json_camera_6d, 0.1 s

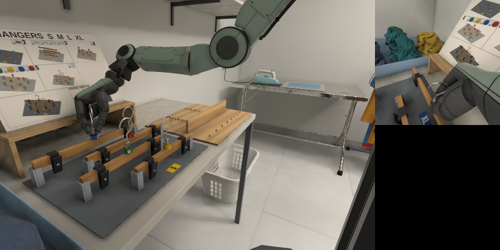R -295 9 641, 8 99 -9, -99 7 -14, 1, tips 20 41 149, 22 68 150, 8 54 76, -13 52 68. Base. Camera 346, 2 -93 -36
{"arm": {"position": [-0.295, 0.009, 0.641], "rotation": [0.136, -0.096, -0.986, -0.987, 0.071, -0.143], "gripper": 0.001, "thumb": [0.020, 0.041, 0.149], "index": [0.022, 0.068, 0.150], "middle": [0.008, 0.054, 0.076], "ring": [-0.013, 0.052, 0.068]}, "base": [0.000, 0.000, 0.000]}

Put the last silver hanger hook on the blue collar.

{"arm": {"position": [-0.293, 0.012, 0.642], "rotation": [0.136, -0.096, -0.986, -0.987, 0.073, -0.143], "gripper": 0.000, "thumb": [0.020, 0.041, 0.149], "index": [0.022, 0.068, 0.150], "middle": [0.008, 0.054, 0.076], "ring": [-0.013, 0.052, 0.068]}, "base": [0.000, 0.000, 0.000]}
